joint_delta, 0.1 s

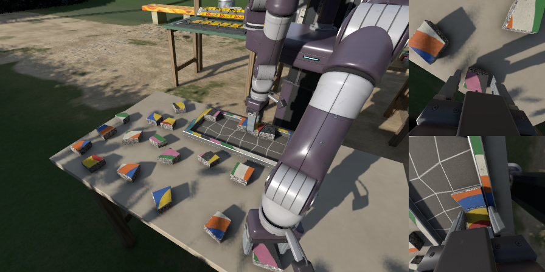R joints -43 44 46 106 0 -16 122, 228 -33 840, 0 0 -100, -98 -19 0, 53. L joints 8 85 5 48 0 42 -140, 582 261 833, 0 0 -100, -75 66 0, 70. Torso joints 830. Base. Camera 807 310 1322, -51 -57 -64, -74 67 -1

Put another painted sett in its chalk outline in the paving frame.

R500499500501500501500522 L500502499498501502500469 B500500500
